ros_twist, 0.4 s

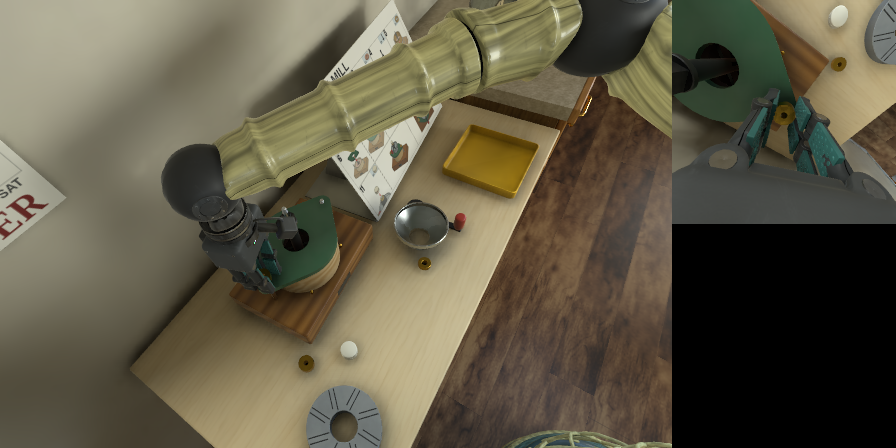R 837 69 150, 1 0 -100, -38 92 -1, 23. Camera 526 183 675, 41 -41 -82, -80 -58 -12

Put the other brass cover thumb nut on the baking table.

twist: {linear: {x: -0.006, y: -0.002, z: 0.017}, angular: {x: 0.00, y: 0.00, z: -0.03}}
gripper: {position: 0.019}
